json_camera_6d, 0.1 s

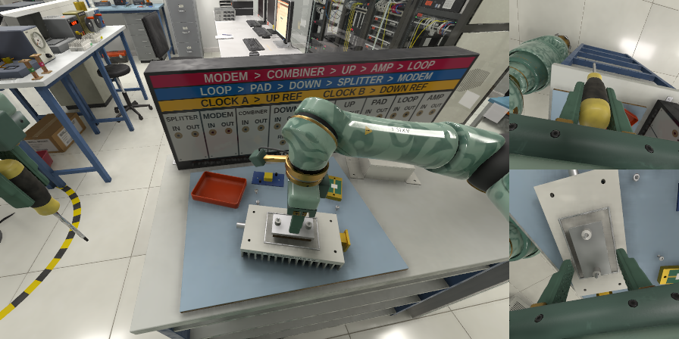R 85 94 440, 0 72 69, 13 -69 71, 61. L -327 29 298, 0 72 69, -16 -68 71, 29. Base. Head -7 44. Camera 492, 0 -72 -70
{"right": {"position": [0.085, 0.094, 0.440], "rotation": [-0.991, -0.092, 0.095, 0.132, -0.688, 0.714], "gripper": 0.061}, "left": {"position": [-0.327, 0.029, 0.298], "rotation": [-0.987, 0.112, -0.113, -0.159, -0.684, 0.712], "gripper": 0.029}, "base": [0.000, 0.000, 0.000], "head": [-0.124, 0.770]}

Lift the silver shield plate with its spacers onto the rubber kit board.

{"right": {"position": [0.086, 0.099, 0.440], "rotation": [-0.991, -0.090, 0.096, 0.132, -0.683, 0.719], "gripper": 0.061}, "left": {"position": [-0.327, 0.028, 0.298], "rotation": [-0.987, 0.112, -0.113, -0.159, -0.684, 0.712], "gripper": 0.000}, "base": [0.000, 0.000, 0.000], "head": [-0.124, 0.770]}
